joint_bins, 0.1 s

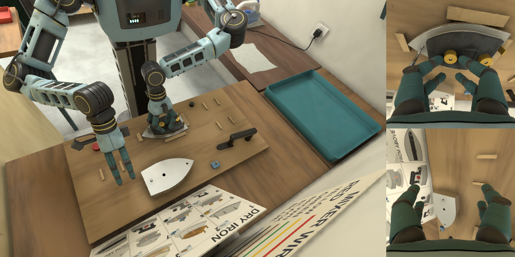R joints 30 45 -28 112 -140 92 34, 534 -269 934, 43 -3 -90, -90 -2 -43, 112, tips 19 -64 131, 19 64 131, -19 64 131, -19 -64 131. L joints 86 1 -107 93 -113 77 -165, 421 -72 870, 29 3 -96, -12 99 0, 26, tips 19 21 131, 19 -21 131, -19 -17 130, -19 17 129. Torso joints 710. Base. Camera 803 -249 1507, -42 36 -83, 49 86 13

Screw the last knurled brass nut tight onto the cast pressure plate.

128 128 128 128 128 128 128 254 128 128 128 128 128 128 128 128 128 128 128 128 127 124 130 123 131 136 149 62 128 128 128 128 128 128 128 127 129 128 129 128 128 128 128 128
